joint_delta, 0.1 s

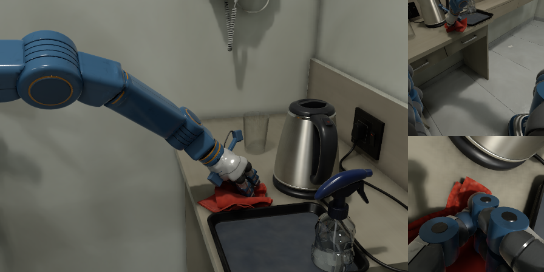R joints 38 74 15 50 78 -25 -36, 655 -556 772, 50 -48 -72, -34 -87 35, 0, tips 0 -4 115, 17 2 116, -19 6 119. L joints 26 43 7 112 57 62 -64, 436 94 963, 7 -96 -25, -100 -6 -4, 115, tips 0 72 116, 15 -71 117, -15 -71 117. Torso joints 173. Camera -122 -954 1261, 77 51 -39, 55 -83 -1

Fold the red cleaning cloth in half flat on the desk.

R500500500500500500500501t500514490i498493495m503488493
